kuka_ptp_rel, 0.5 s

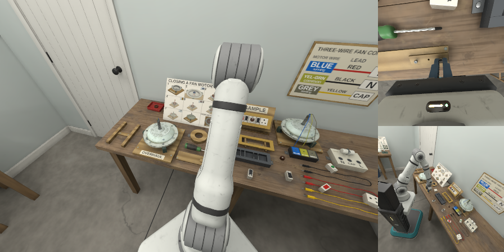R joints 50 27 136 1 16 0, 290 -275 11, 1 0 -100, -78 -62 0, 9. Torso joints 466. Base. Head -35 43. Camera -8 103 706, 60 -42 -68, -57 -82 0

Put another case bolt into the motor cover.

PTP_REL {A1 -0.01, A2 -0.66, A3 0.00, A4 -0.03, A5 0.67, A6 0.04}
GRIP(0.0)
